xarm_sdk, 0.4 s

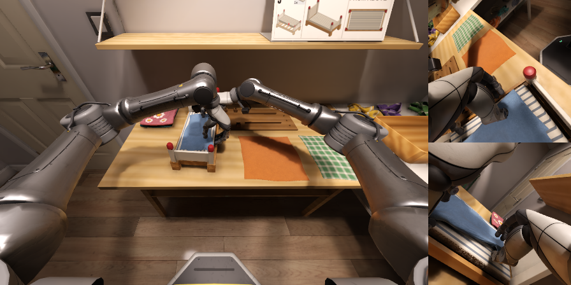R 712 25 878, 19 36 -91, 6 92 38, 33, tips 14 26 134, 25 75 135, 6 75 135, -12 76 131. L 559 10 876, 6 38 -92, 7 92 38, 33, tips 15 -26 134, 25 -76 135, 7 -75 135, -11 -76 131. Base. Head 0 45. Camera 138 0 1277, 70 0 -71, 0 -100 0
right.set_servo_cartesian([712.4, 25.1, 878.5, 157.4, 8.9, 172.3])
right.set_gripper_position(272)
right.move_thumb(14.5, 25.9, 134.3)
right.move_index(25.1, 75.3, 135.2)
right.move_middle(6.5, 75.5, 135.4)
right.move_ring(-11.5, 75.9, 131.0)
left.set_servo_cartesian([559.1, 9.9, 875.9, 157.5, 2.0, 175.1])
left.set_gripper_position(272)
left.move_thumb(14.6, -26.1, 133.7)
left.move_index(25.0, -75.5, 135.2)
left.move_middle(6.9, -75.5, 135.4)
left.move_ring(-11.5, -76.2, 131.3)
base.move(0.0, 0.0, 0.0)
head.move(0.1, 45.0)

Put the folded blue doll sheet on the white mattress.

right.set_servo_cartesian([710.6, -4.7, 878.4, 164.4, 8.7, 173.3])
right.set_gripper_position(311)
right.move_thumb(14.4, 23.9, 134.2)
right.move_index(24.7, 77.9, 135.2)
right.move_middle(6.1, 77.9, 135.3)
right.move_ring(-11.5, 78.1, 131.1)
left.set_servo_cartesian([558.2, -9.5, 875.9, 164.6, 2.0, 175.4])
left.set_gripper_position(312)
left.move_thumb(14.6, -23.9, 133.7)
left.move_index(25.1, -77.5, 135.2)
left.move_middle(6.9, -77.9, 135.4)
left.move_ring(-11.5, -78.1, 131.4)
base.move(0.0, -0.1, 0.0)
